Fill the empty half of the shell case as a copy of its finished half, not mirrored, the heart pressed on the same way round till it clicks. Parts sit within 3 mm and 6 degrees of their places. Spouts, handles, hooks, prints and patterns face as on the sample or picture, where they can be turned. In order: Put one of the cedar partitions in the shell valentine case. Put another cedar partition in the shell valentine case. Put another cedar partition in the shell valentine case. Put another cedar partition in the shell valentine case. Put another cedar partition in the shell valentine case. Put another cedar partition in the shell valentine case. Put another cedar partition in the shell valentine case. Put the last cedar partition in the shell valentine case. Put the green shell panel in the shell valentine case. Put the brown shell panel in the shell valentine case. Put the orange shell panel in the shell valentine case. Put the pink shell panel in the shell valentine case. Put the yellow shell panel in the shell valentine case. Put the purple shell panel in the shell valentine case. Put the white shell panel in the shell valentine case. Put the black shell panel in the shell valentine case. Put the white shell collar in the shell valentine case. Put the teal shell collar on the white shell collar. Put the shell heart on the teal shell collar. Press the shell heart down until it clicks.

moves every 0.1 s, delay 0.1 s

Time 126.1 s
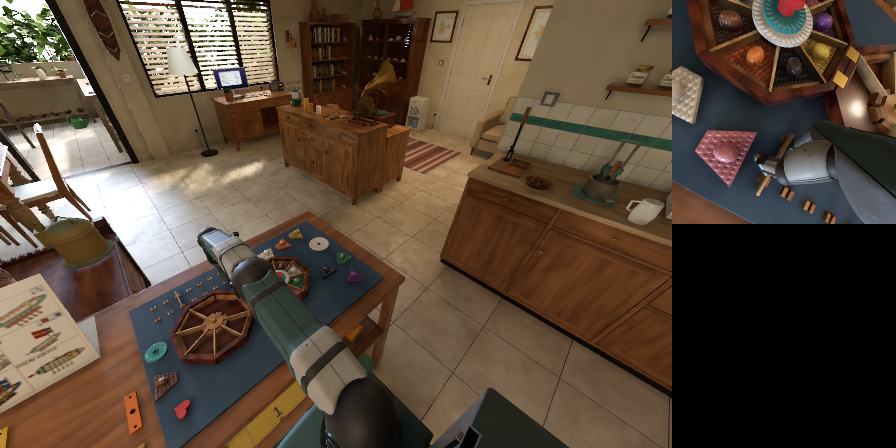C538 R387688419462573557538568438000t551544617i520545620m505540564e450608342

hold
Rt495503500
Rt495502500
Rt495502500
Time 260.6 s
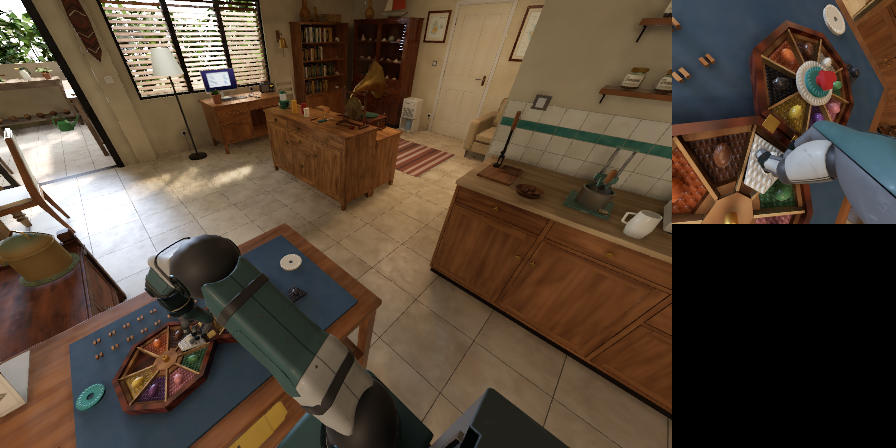C538 R389680342469582451570554546000t551548616i520547621m505540564e447567315

R500509500
R501506501
R501503501
hold
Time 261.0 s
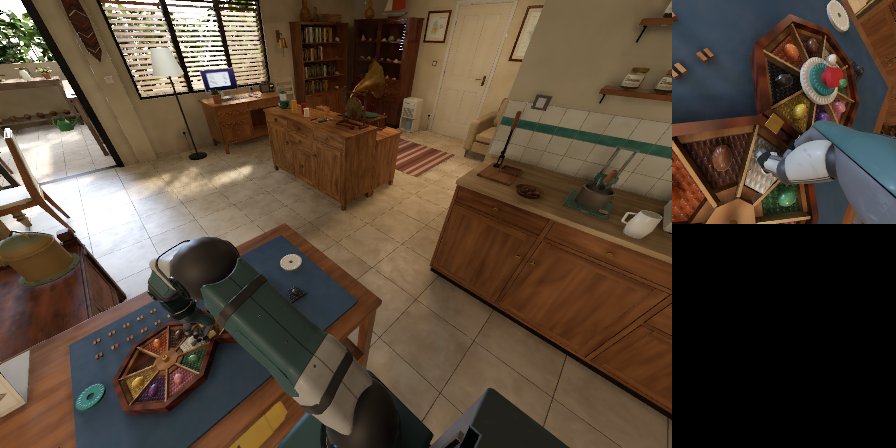C538 R389683343469582451570554546000t551548616i520547621m505540564e446568316

R500501500
hold
hold
Ri500498498
Ri500496497
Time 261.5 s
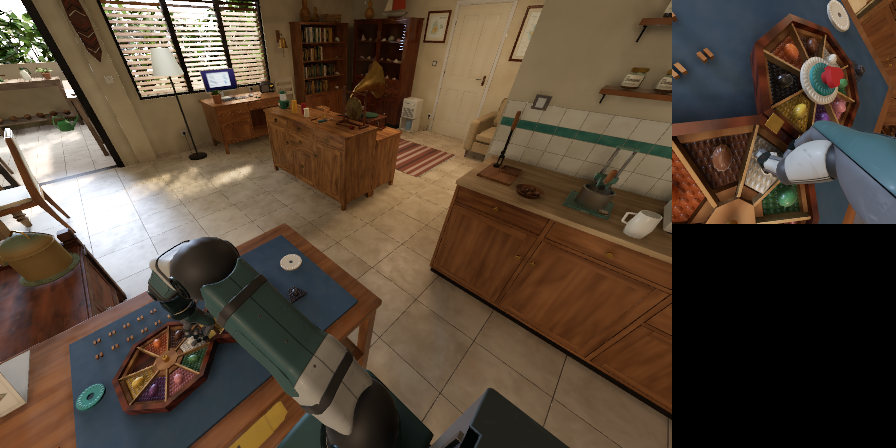C538 R389683342469582452570554547000t551547616i520547621m505540564e446568316

Ri500495496
Ri500495496
Ri500495497
hold
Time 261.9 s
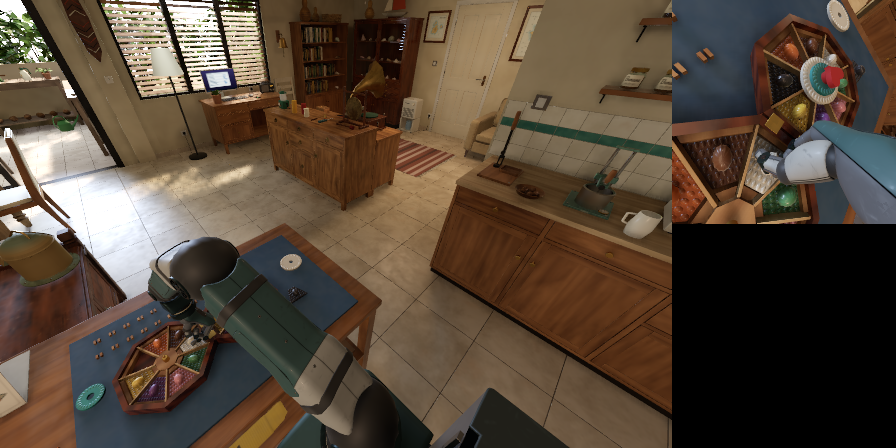C538 R389683342469582452570554547000t552547616i520545619m505540564e446568316

hold
hold
Rt506491501i499503502
Rt517485498i498504504
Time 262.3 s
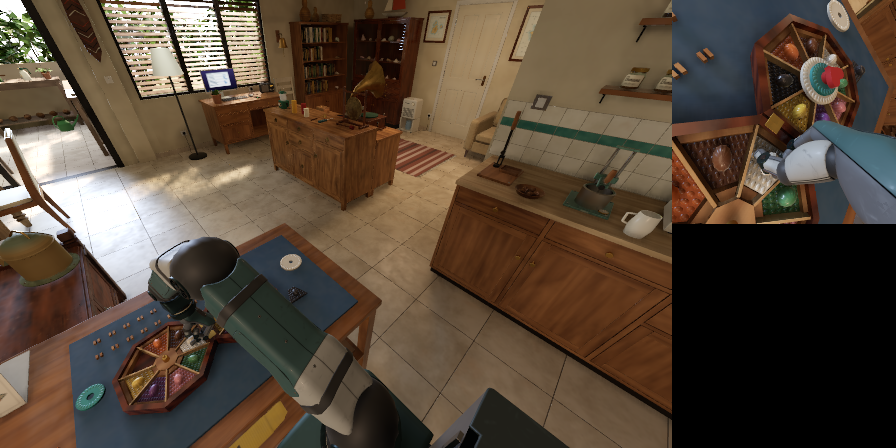C538 R389683342469582452570554547000t552546616i521543618m505540564e446568316

Rt518479498i498506504
Rt520481495i499503502
Rt524483490i501499499
Rt529486484i501497498
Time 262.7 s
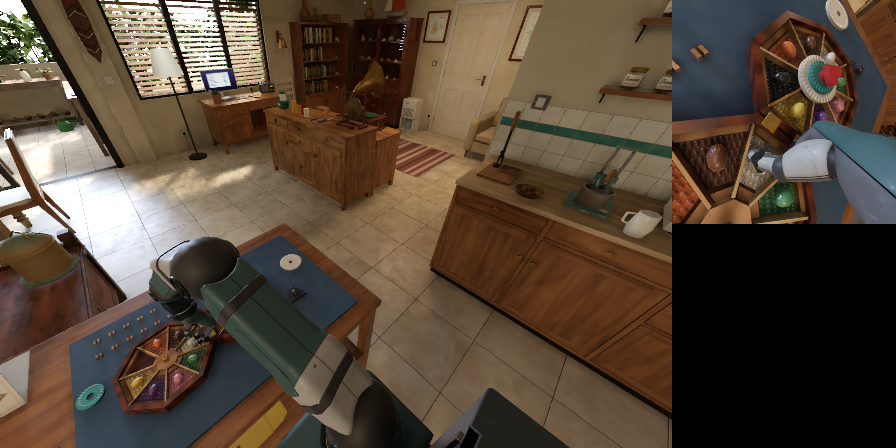C538 R389684342470582451571554546000t560539616i519549622m505540564e445568316

Rt531489481i501496497
Rt530490481i501495496
Rt526487485i500494495
Rt518484492
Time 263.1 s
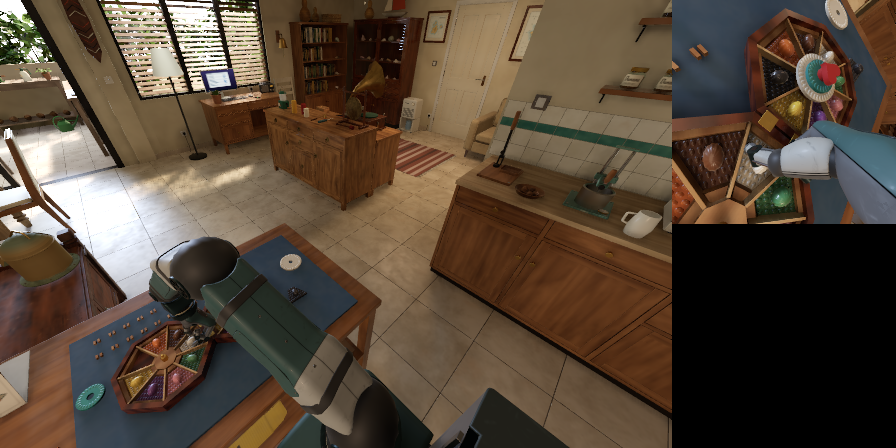C538 R389684342470582451571553546000t569541611i521546620m505540564e446568316

Rt514483494i499495496
Rt515483494i498496498
Rt513485494i499501502
Rt513486494i500504503
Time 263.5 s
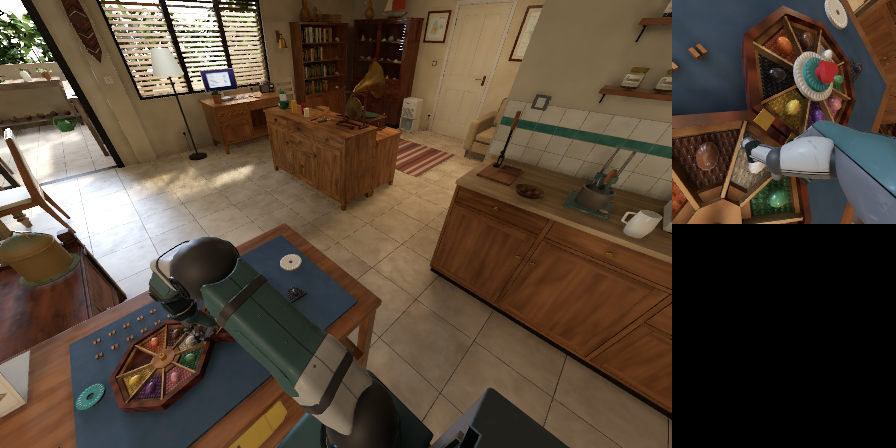C538 R389684342470582451571553546000t575539607i520541616m505540564e445569316

Ri501504503
Rt506493496i501503502
hold
Ri500503502
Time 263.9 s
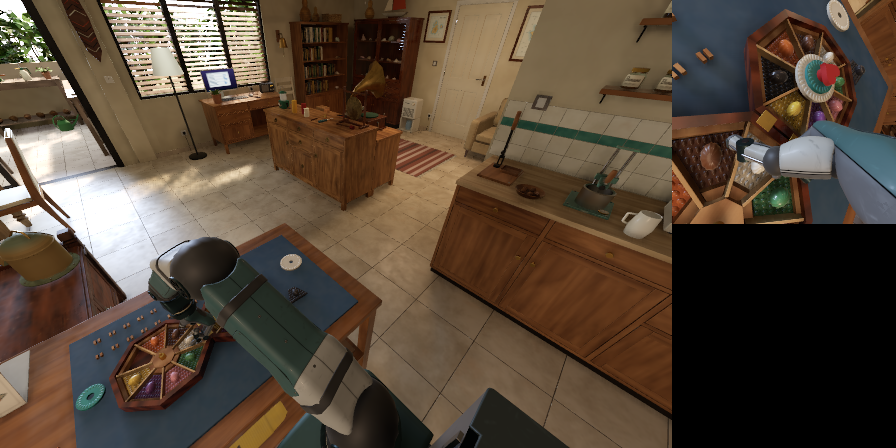C538 R389683343469582452571554546000t587526602i520544618m505540564e446569316

R501499499i500504502
R502497499i500506503
R502496498i500506503
R502493499
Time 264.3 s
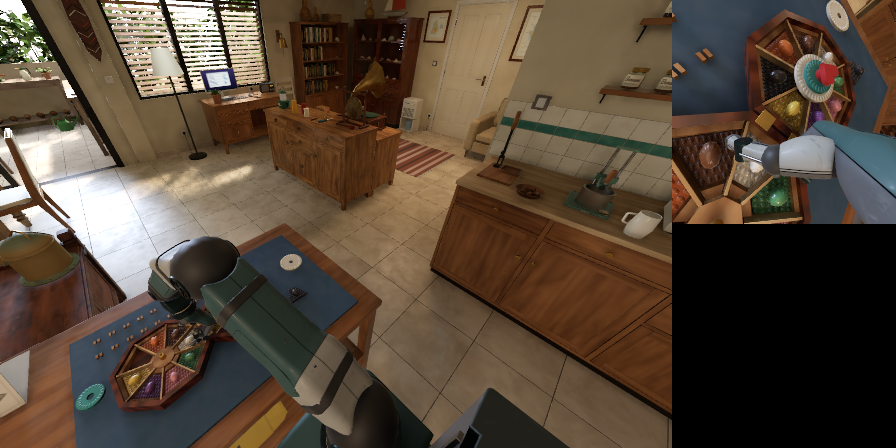C538 R389683342469582451570554546003t588525601i520546620m505540564e446568316

R501488499i500501500
R500484500i500497498
R500484500i500496498
R500488500
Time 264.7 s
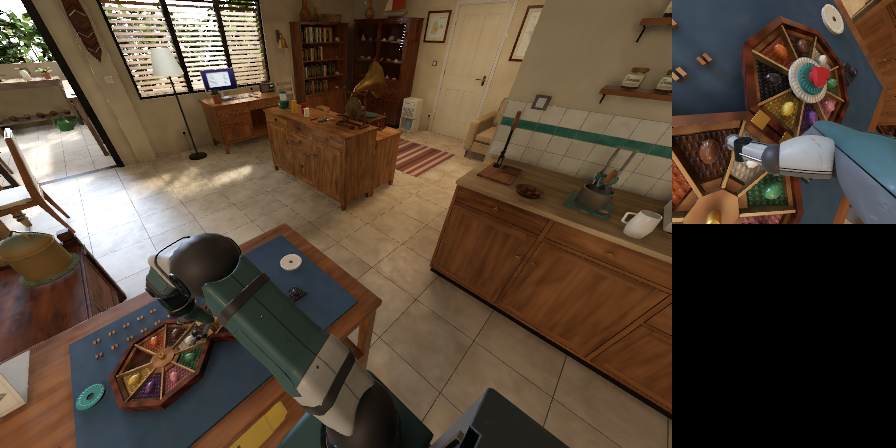C538 R389678342469582452570554546005t588525601i520549621m505540564e448565315

R500493500i500498499
hold
hold
Rt503494497
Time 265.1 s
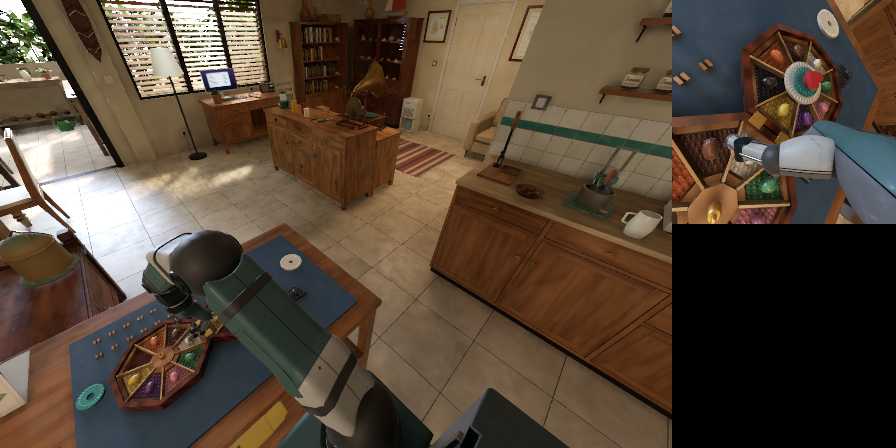C538 R389675342469582452570554546003t588525601i520545619m505540564e449564314

Rt486493510
Rt480512513
Rt476525511
Rt480525507
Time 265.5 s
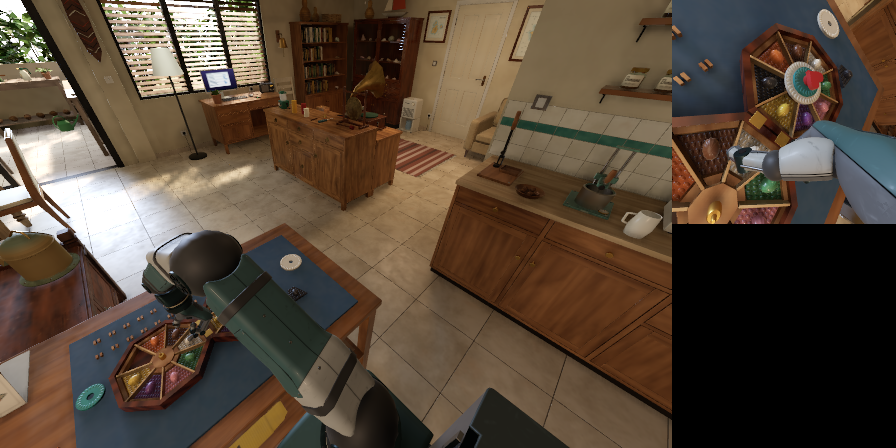C538 R389675342469582451570554546002t574525611i520545619m505540564e449564314

Rt487516502
Rt493507501
hold
Rt500501500
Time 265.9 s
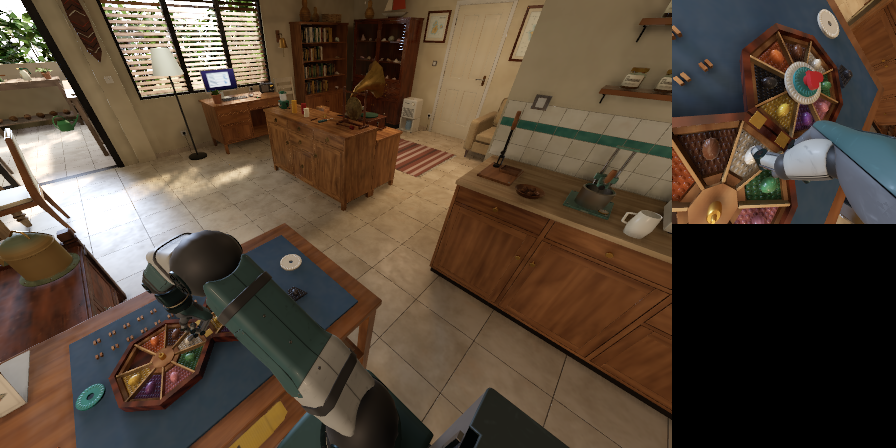C538 R389675342469582451570554546000t558547614i520545619m505540564e449564314

hold
Rt500499500
hold
R501500501
R503498503500502500500
R508494507501506500500
R519489516503515500500
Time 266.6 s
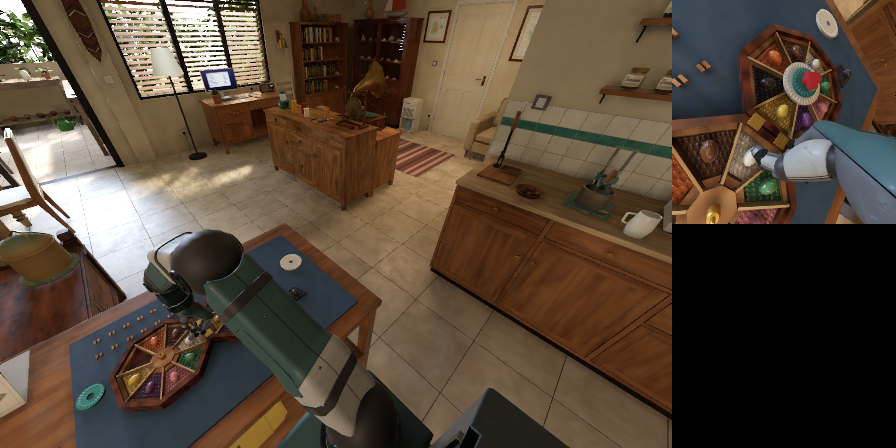C538 R390675342469582452571554546000t558546614i520545619m505540564e449563314

R532486526504525500500
R546488536505535500500
R554493541506542500500
R559497543506546499500
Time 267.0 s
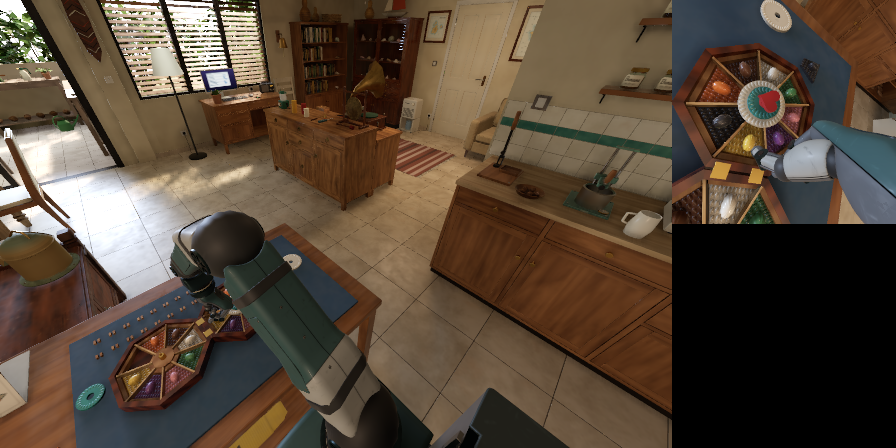C538 R402670353456584469582552523000t558546614i520545619m505540564e458556316

R561499543506547499500
R563499543506547499500
R564499541506547500500
R561499537505546499500
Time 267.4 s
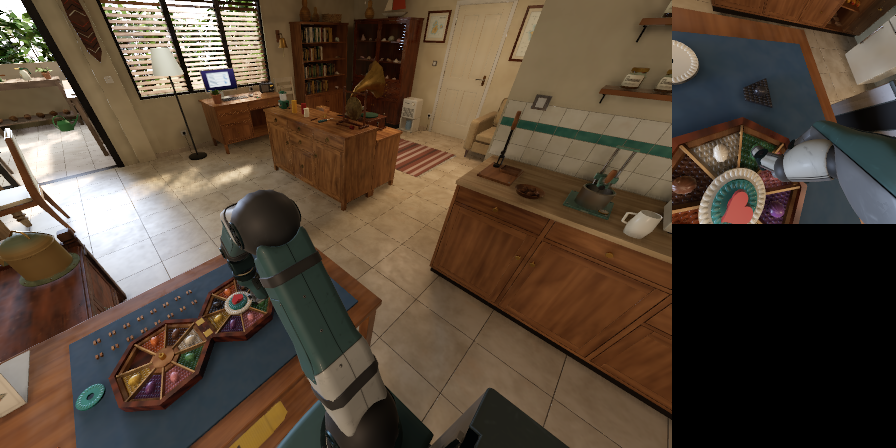C538 R430669375450585514579552467000t558546614i520545619m505540564e471551321

R556500533504542499500
R542502524503532500500
R528506516502521500500
R513513507501511500500
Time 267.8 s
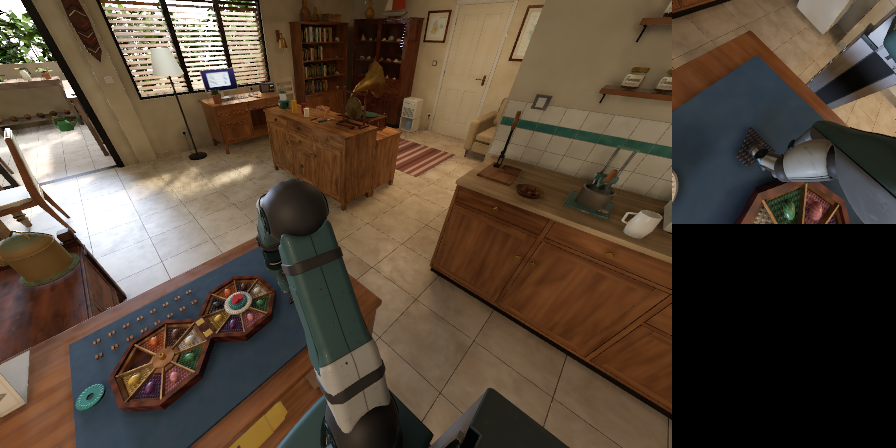C538 R451670388465584542552554434000t558546614i520545619m505540564e481549325

R504518503
R500516500
R500510500
R500505499
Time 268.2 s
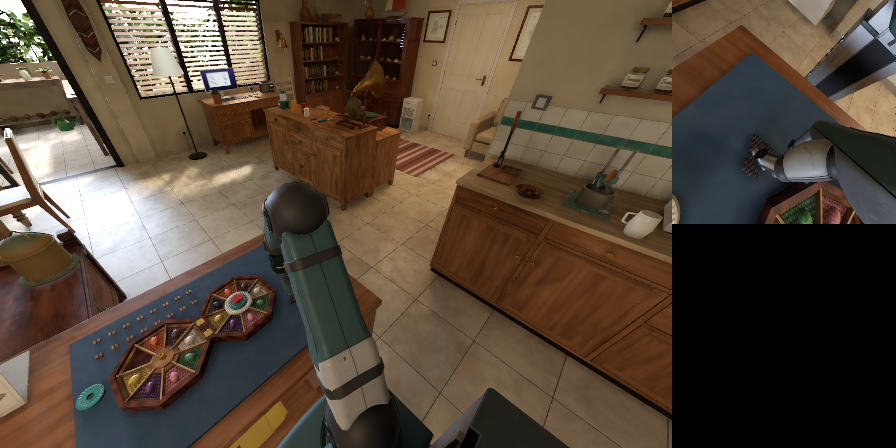C538 R454676389468584544548555431000t558546614i520545619m505540564e482551329

hold
hold
hold
R500502500
R500506500
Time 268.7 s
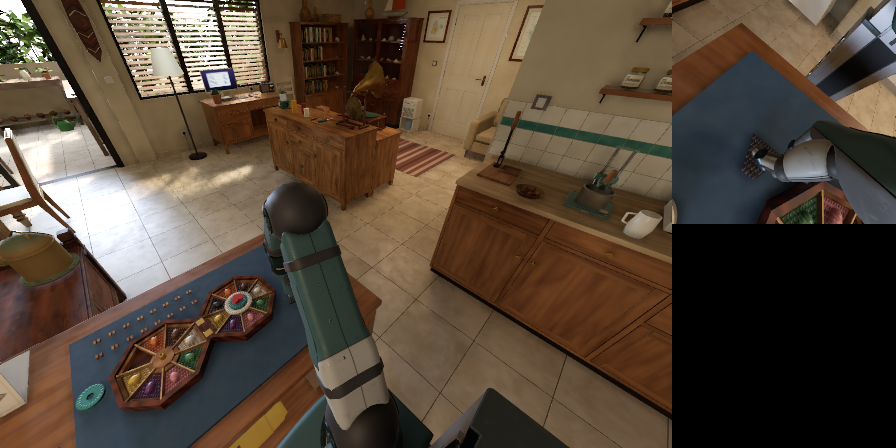C538 R454676389468584544548555431000t558546614i520545619m505540564e481552330

R500512500
R500517500
R500519500
R500518501
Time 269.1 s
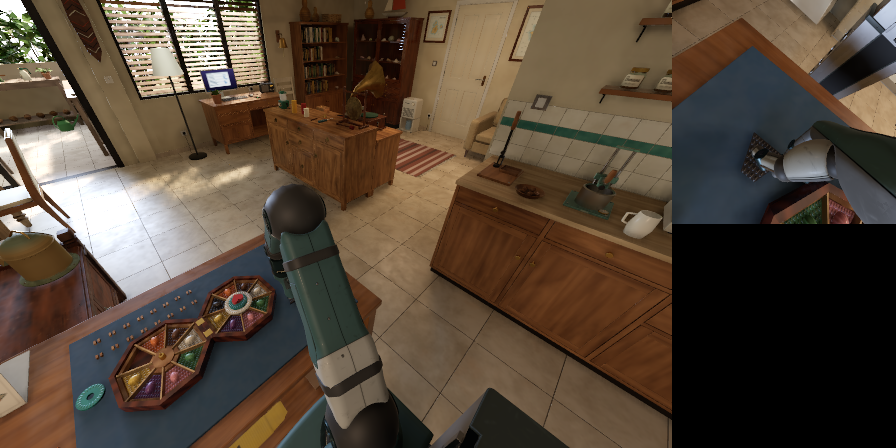C538 R454681389468584544548555431000t558546614i520545619m505540564e480554332

R500515500
R500511500
R501507500
R501504501
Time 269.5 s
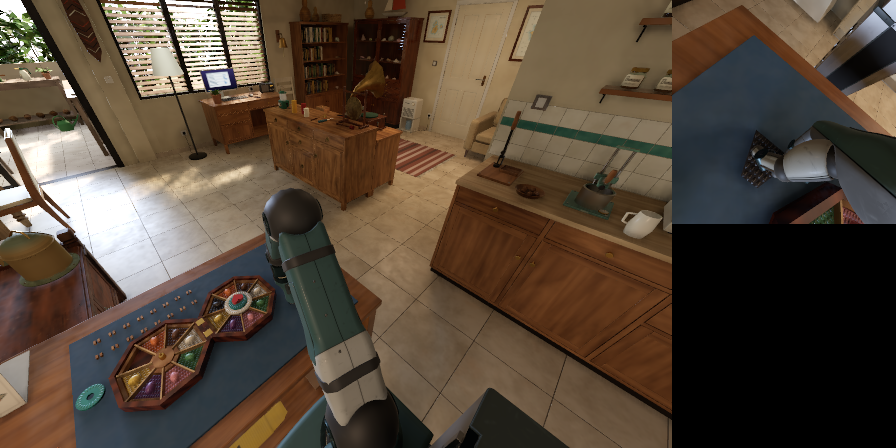C538 R454687389468584544548555431000t558546614i520545619m505540564e478558335

R502502501
R502501501
R501500501500501500500
hold
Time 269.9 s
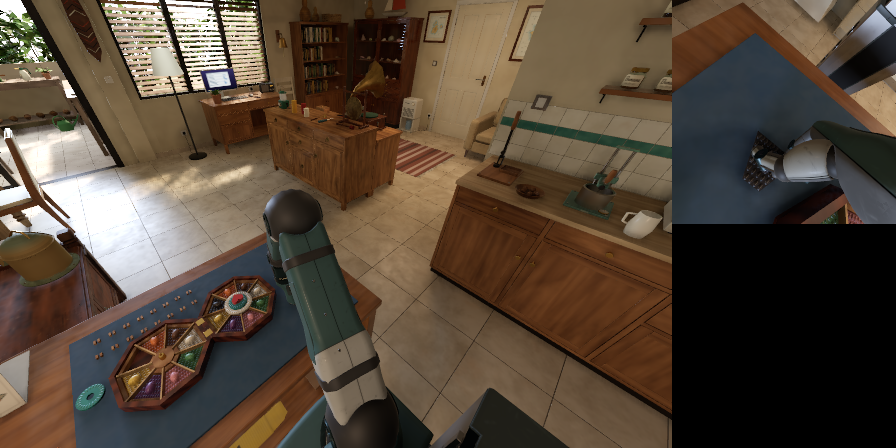C538 R454688389468584544548555431000t558546614i520545619m505540564e479559336

R500500500i500501501
hold
Rt500499500
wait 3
Rt494504501
Ri501502500
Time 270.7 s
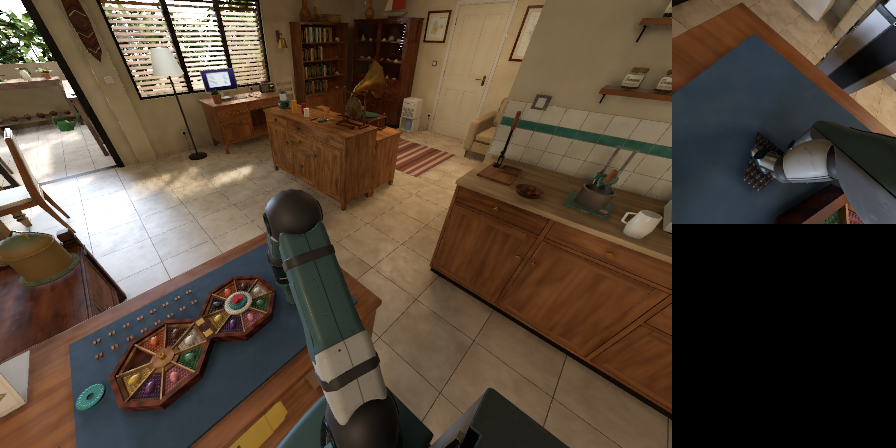C538 R455688390468584544547555431000t558545614i520545620m505540564e479559336

Rt494503501
Rt494503501
Rt494502501i500501501
Ri500499500
Rt494501501i499498499
Rt495501501i499498499
Rt496501501
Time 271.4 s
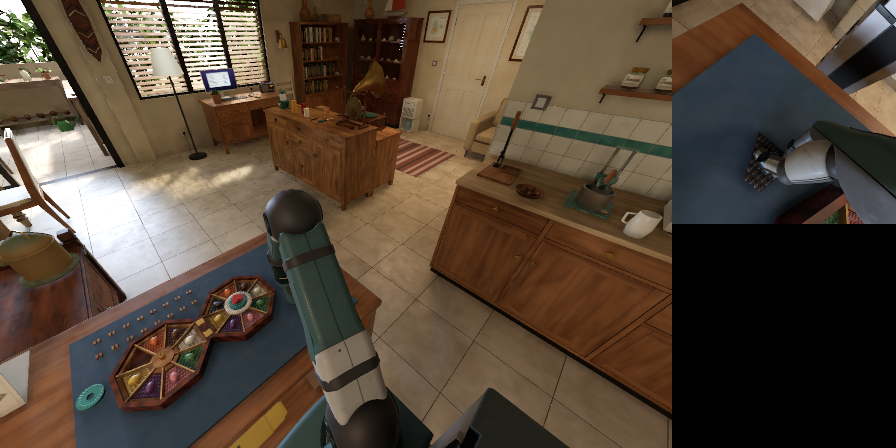C538 R455688390468584544547555431000t553547616i521545619m505540564e479559336

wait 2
R500500500
R500498500
R500495500
R500492500
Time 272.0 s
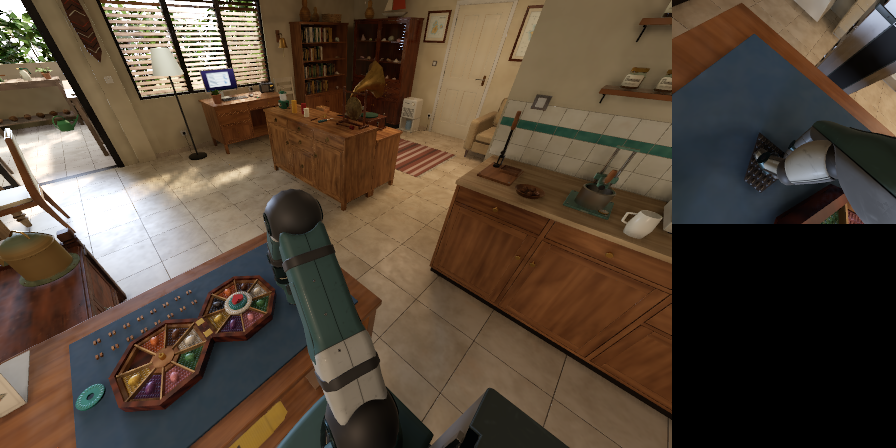C538 R455688390468584544547555431000t552547616i520545619m505540564e479558336

R500488500
R500486500
R500486500
R500488501
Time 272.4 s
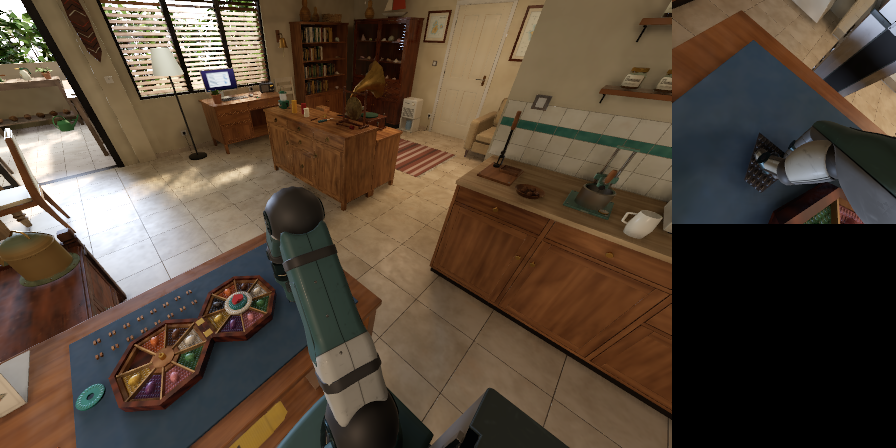C538 R455684389468584544547555431000t552547616i520545619m505540564e480556334

R500493500
R500497500
hold
hold
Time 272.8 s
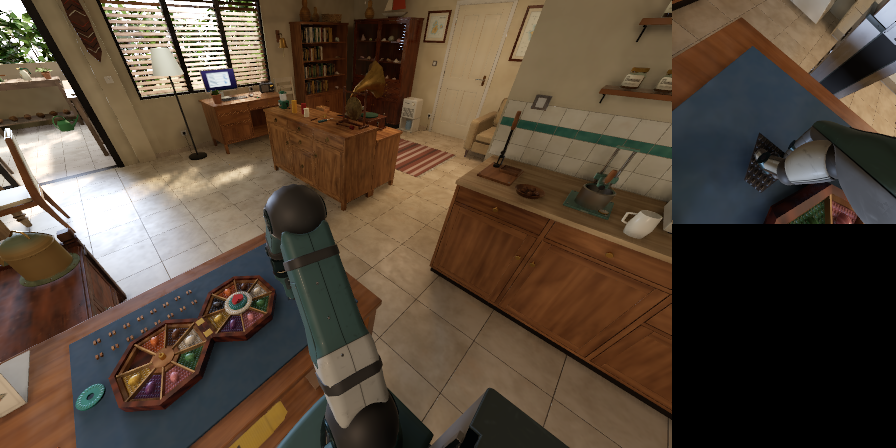C538 R455680389468584544547555431000t552547616i520545619m505540564e480554332

R500496500
R500491500
R499480500500499500500
R496471499500496500500
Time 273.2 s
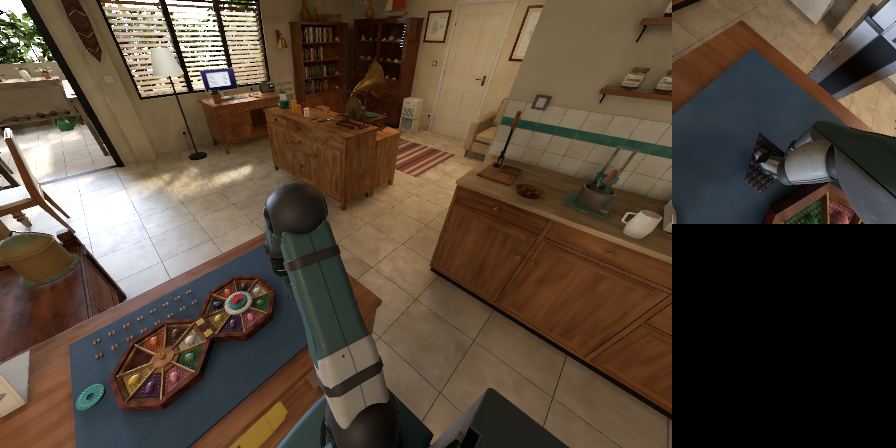C538 R455678389468584544548555431000t552547616i520545619m505540564e481553331

R486469496500488501500
R474474491500477501500
R459484484501463502500
R447493478501452503500
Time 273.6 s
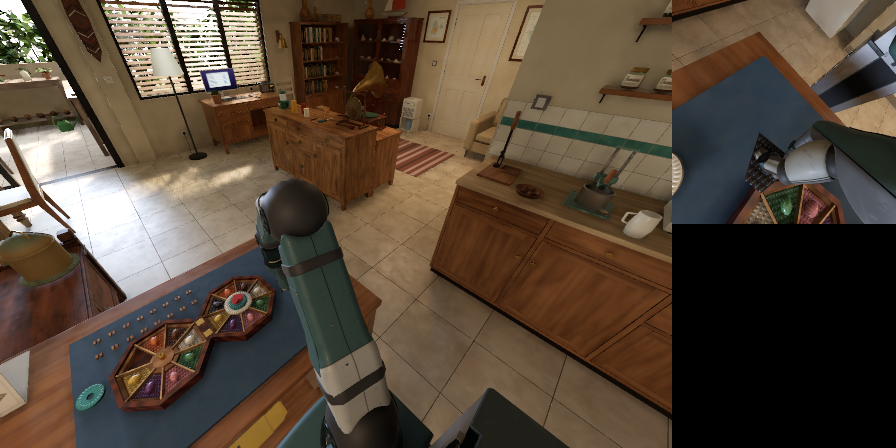C538 R449668388460583538558555440000t552547616i520545619m505540564e481548325

R442498473502446503500
R442499471502444503500
R444500470502444503500
R446500469502445503500
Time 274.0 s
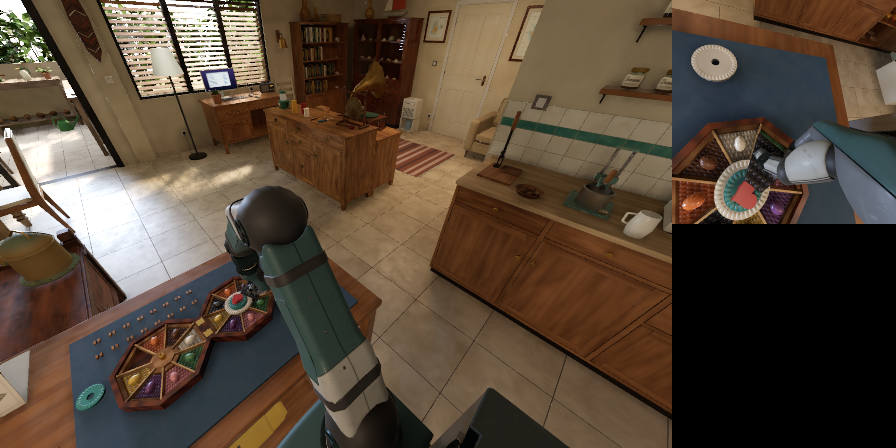C538 R423665374441581497581559502000t552547616i520545619m505540564e474548320

R448500468503445502500
R451499467503445502500
R453500468503446502500
R455500469504446502500
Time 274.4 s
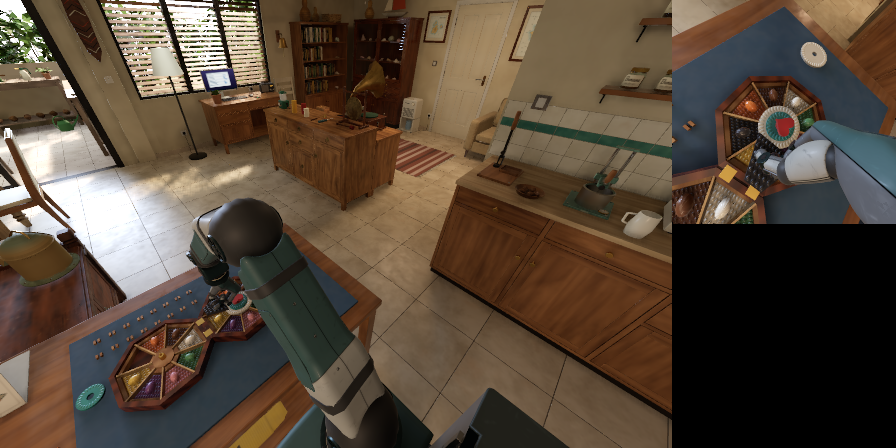C538 R404665362454580461559560553000t552547616i520545619m505540564e465551317

R458501470504447502500
R459501471504447502500
R461501474504448501500
R462501476505448501500
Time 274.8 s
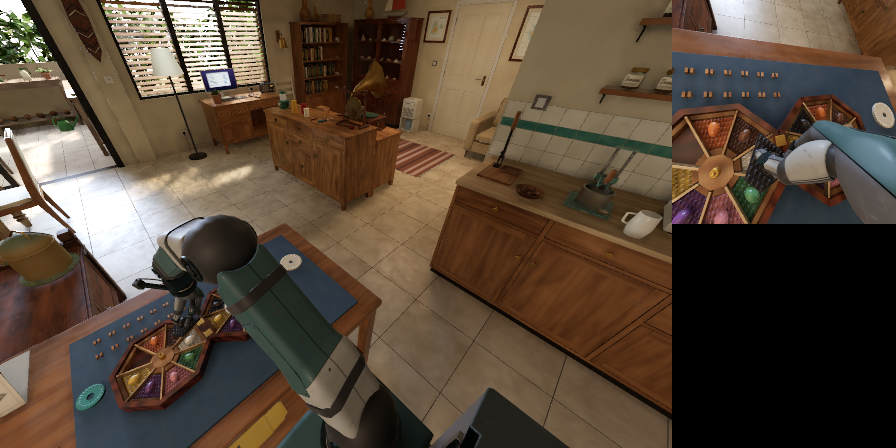C538 R386665347495582443496557582000t552547616i520545619m505540564e456556313

R462501478505449501500
R462502479506449501500
R462502482506450501500
R462502484506450501500
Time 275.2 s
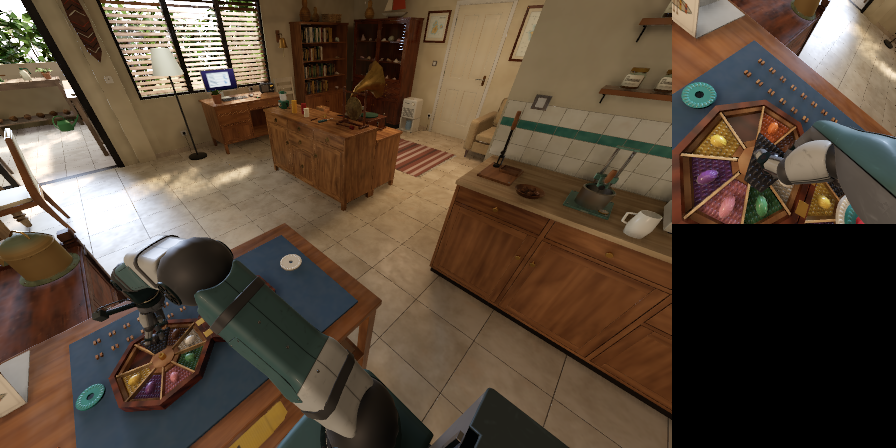C538 R372666339532586460441551562000t552547616i520545619m505540564e447564310

R462502487507452501500
R465502489507456501500
R472503492505466501500
R480505494504476501500
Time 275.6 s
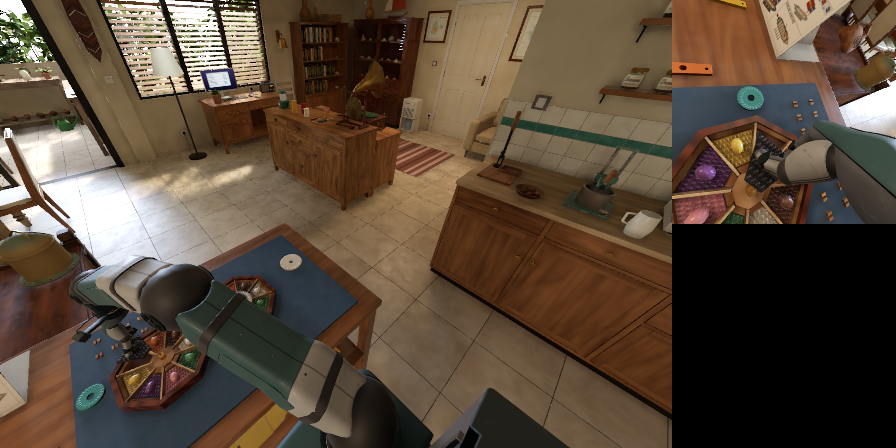C538 R358667336547588495413547517000t552547616i520545619m505540564e437575307

R490511497502487501500
R497516499
R500515500
R500510500
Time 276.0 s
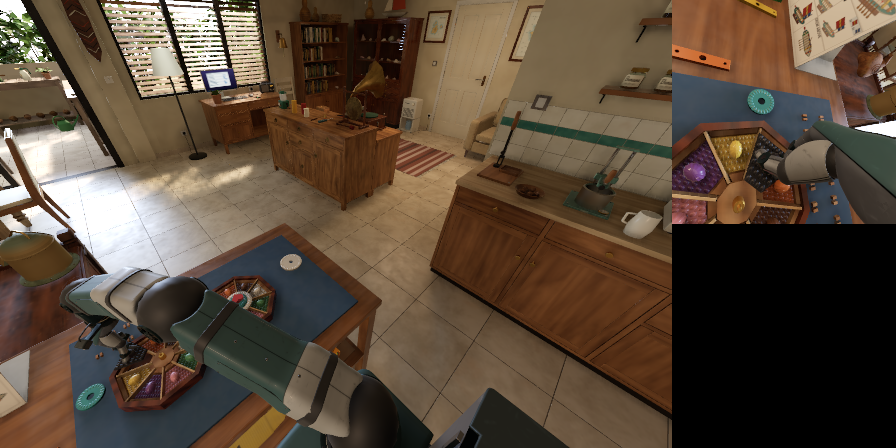C538 R354671335546588505411546504000t552547616i520545619m505540564e434581306

R500505500
hold
hold
hold
R496504502500501500500
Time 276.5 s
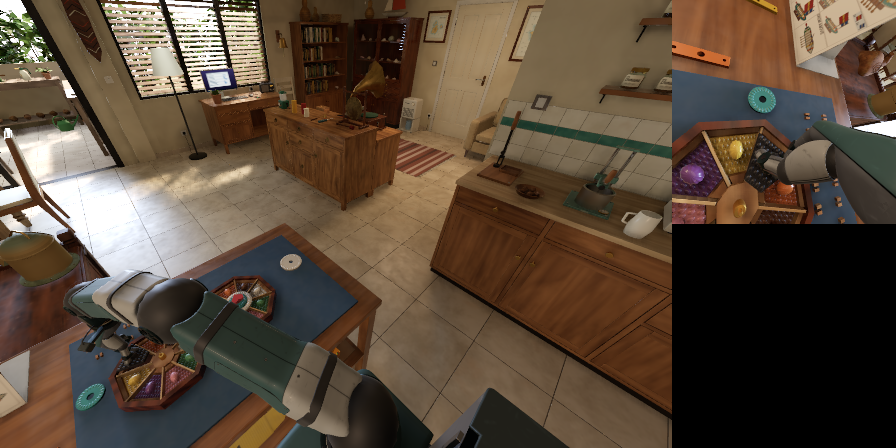C538 R354674335546588505411546504000t552547616i520545619m505540564e433582306

R492509504
R492513505500502500500
R495513503
R498511502
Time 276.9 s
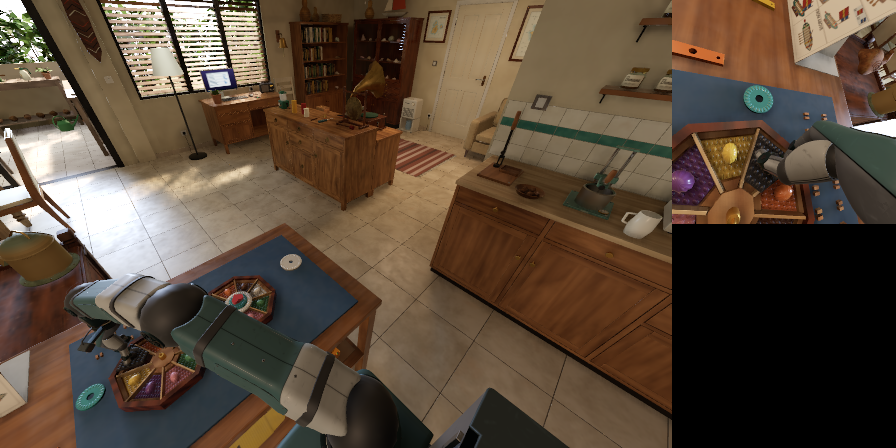C538 R352677336546588504411546505000t552547616i520545619m505540564e432587307

R500509500
R502507500
R503504500
R502503500
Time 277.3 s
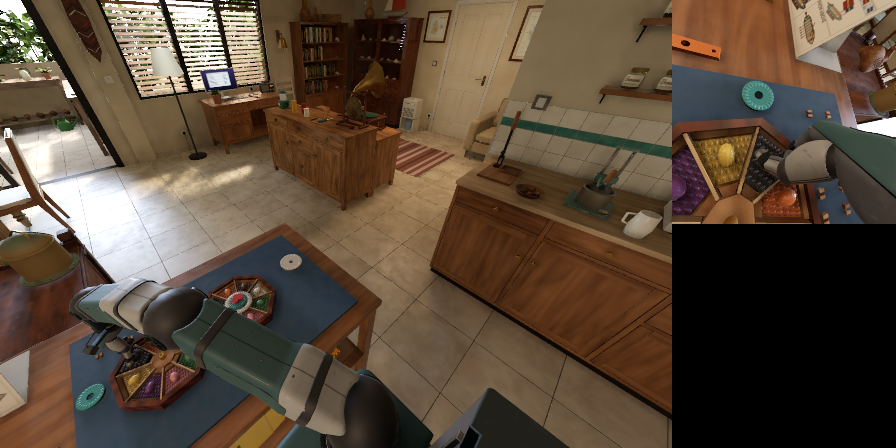C538 R351681336546589503411546506000t552547616i520545619m505540564e431590308

R501505500
R500507500
R500507500
R500505499
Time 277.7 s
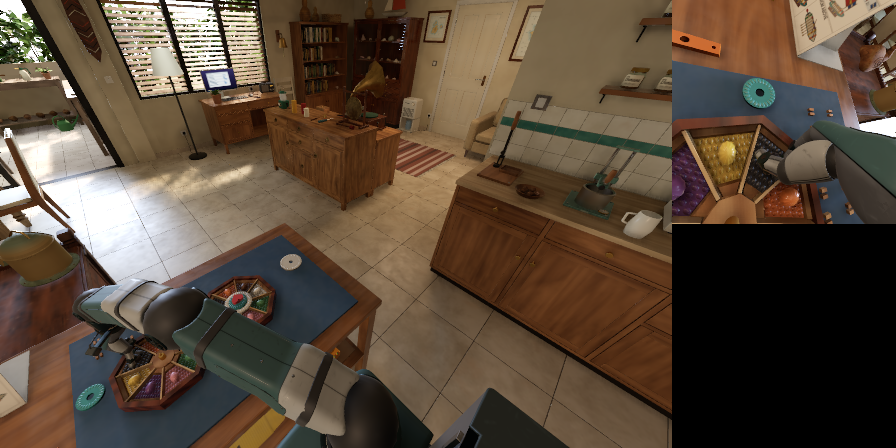C538 R352683337546589503411546506000t552547616i520545619m505540564e431591308

R500504499
hold
hold
hold
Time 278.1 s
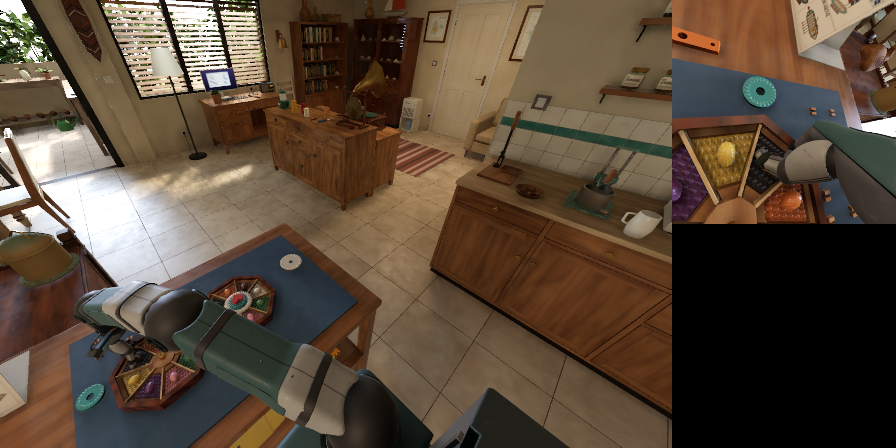C538 R351684337546589503411546506000t552547616i520545619m505540564e430592308

Rt496501501
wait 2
Rt514488499i501501501
Rt519481498i502501501
Rt520476497
Rt524474493i501501501
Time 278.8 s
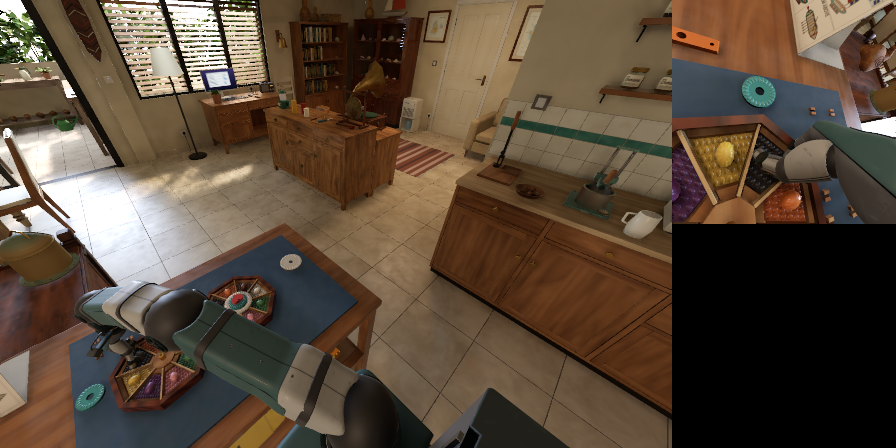C538 R351684337546589503411546506000t556544616i521545620m505540564e430592308

Rt529476486i499500500
Rt530485480
Rt503510496i499499499
Rt482521508
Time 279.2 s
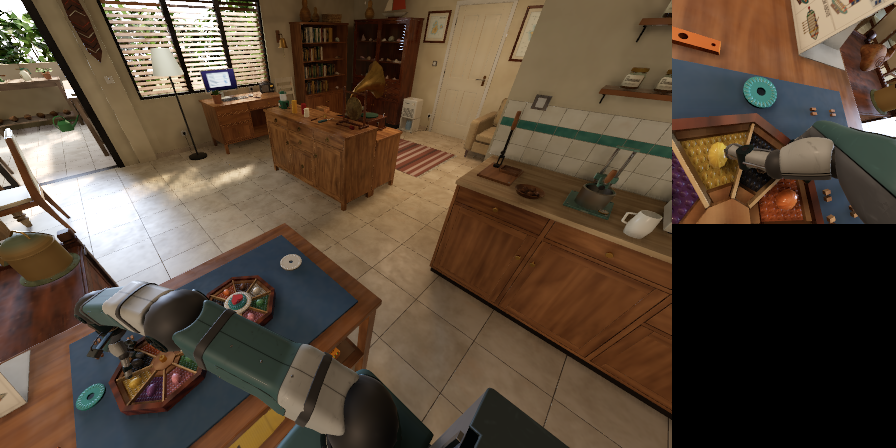C538 R351684337546589503411546506008t586520604i521546620m505540564e430592308

Rt474521513
Rt479515508
Rt488508503
Rt485507504
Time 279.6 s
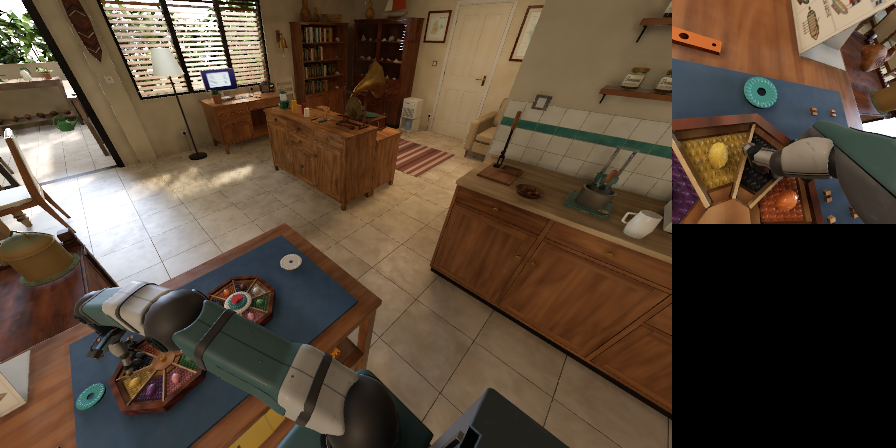C538 R351684336546589503411546506000t569539612i520545619m505540564e430592308

hold
R500499504t489507502
R500498506500501500500t495508499
R500496508t497508499
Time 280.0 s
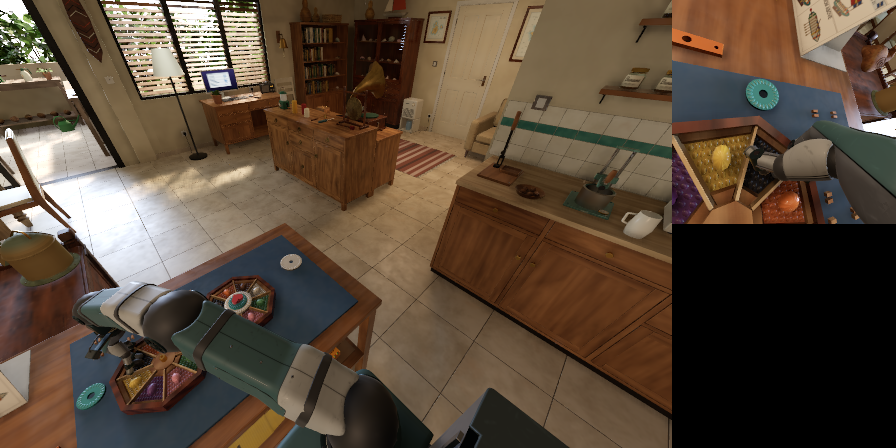C538 R351684336547588503412546506000t564539614i520545619m505540564e430592308

R499494507
R498492504t497506499
R499490500t498502500
R500480500t495500502
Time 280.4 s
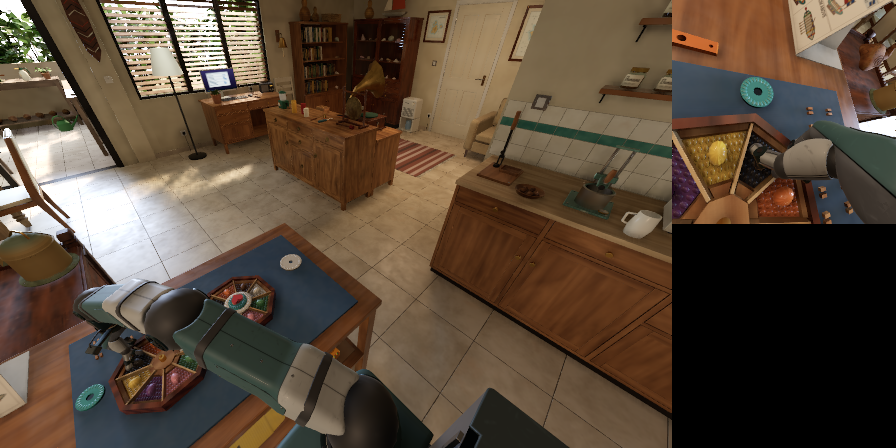C538 R351682337547588503412546506000t562547613i520545619m505540564e430591308

R502470502t494499503
R509468508500502501500
R517472515500505502500
R528482525501509504500
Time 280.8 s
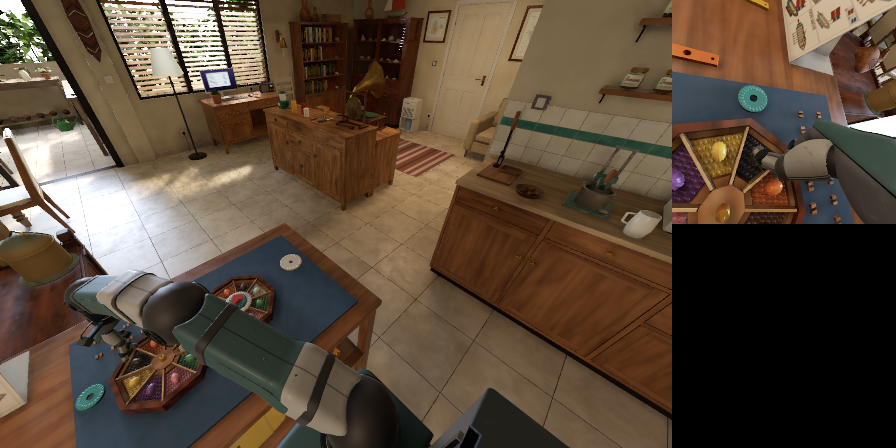C538 R352674338546589503411546507000t557547615i520545619m505540564e433585308

R537492535501512505500
R544498541501514505500
R547500544502515505500
R547501544502515506500
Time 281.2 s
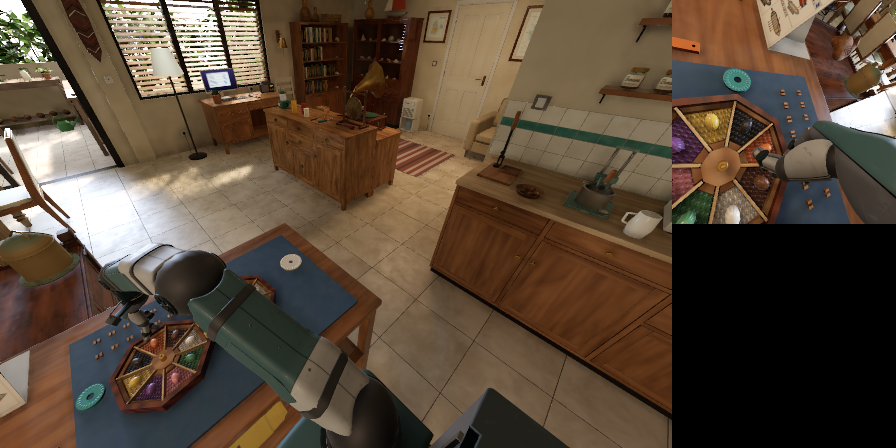C538 R366668351540592497411540522000t556546616i520545619m505540564e443570313

R547502544502515506500
R547502545503516506500
R546501546503516506500
R546501546503516505500
